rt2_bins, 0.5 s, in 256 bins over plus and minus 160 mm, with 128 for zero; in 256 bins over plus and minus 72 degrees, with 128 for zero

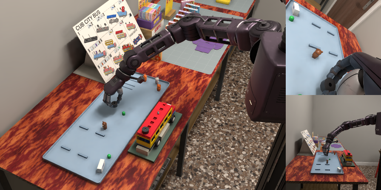R 584 -217 67, 1 -1 -100, 80 61 0, 19, tips 13 22 104, 20 55 105, 6 54 105, -8 34 50, -18 33 45. Base. Camera 370 767 987, 7 -75 -66, -100 -10 0

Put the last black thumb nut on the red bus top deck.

0 75 153 153 128 128 196 240 128 128 128 128 128 128 128 128 128 128 128 127 128 129 127 128 128 128
